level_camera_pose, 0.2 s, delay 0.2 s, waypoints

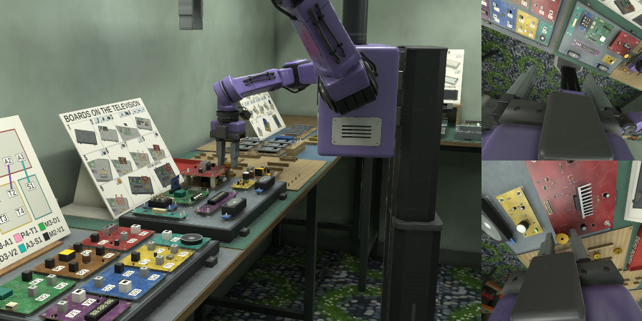R -36 382 1764, 0 100 0, -89 0 45, 33. L -106 -12 1342, 0 100 0, 13 0 99, 94. Base. Camera 1275, 0 21 98, 100 -1 0
R491596691500600500411500545033 L473497585500600500513500599094 B500500500

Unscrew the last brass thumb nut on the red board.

R491596691500600500507500600033 L474497585
